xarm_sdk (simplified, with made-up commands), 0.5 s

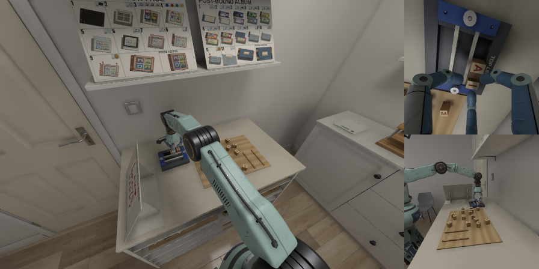R 688 106 63, 3 0 -100, 97 -26 3, 33, tips 0 -24 132, 21 12 133, -21 12 133. Base. Camera 47 178 722, 70 -29 -65, -39 -92 0
arm.set_servo_cartesian([688.2, 106.3, 63.3, 178.5, -0.3, 75.0])
arm.set_gripper_position(198)
arm.move_thumb(0.0, -24.4, 132.3)
arm.move_index(21.3, 12.0, 132.8)
arm.move_middle(-21.4, 12.5, 132.8)
base.move(0.0, 0.0, 0.0)

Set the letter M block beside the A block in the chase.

arm.set_servo_cartesian([657.3, 11.3, 69.1, 179.5, 0.0, 130.8])
arm.set_gripper_position(199)
arm.move_thumb(0.0, -24.6, 132.3)
arm.move_index(21.0, 11.6, 132.7)
arm.move_middle(-21.5, 12.6, 132.8)
base.move(-0.1, -0.1, 0.0)
